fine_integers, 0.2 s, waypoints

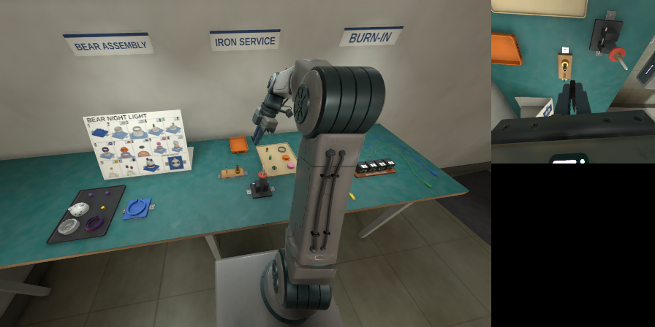R 536 15 219, -6 34 -94, -98 -18 0, 8. Camera 3 138 642, 69 -10 -72, -15 -99 0
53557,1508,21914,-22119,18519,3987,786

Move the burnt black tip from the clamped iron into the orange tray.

59286,2697,20723,-24111,18600,1637,42
